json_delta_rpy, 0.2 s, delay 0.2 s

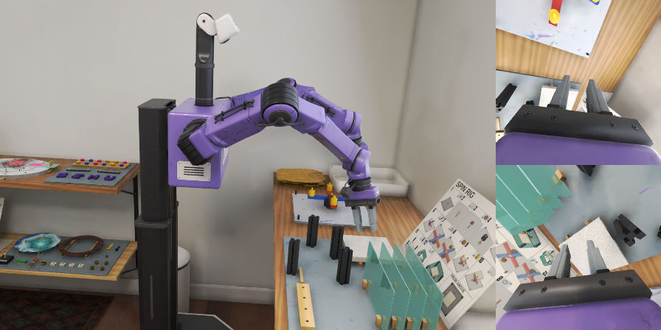R 586 -247 128, 22 -18 -96, -85 45 -28, 33. L 601 2 205, 27 6 -96, 95 13 27, 33. Base. Camera 255 -1446 666, -3 96 -29, 100 4 5

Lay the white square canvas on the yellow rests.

{"right": {"position": {"x": 6.8, "y": -10.8, "z": -11.9}, "rotation": {"roll": -0.6, "pitch": -1.2, "yaw": 7.2}}, "left": {"position": {"x": 2.2, "y": -23.0, "z": -39.9}, "rotation": {"roll": 0.2, "pitch": -1.2, "yaw": -2.2}}}
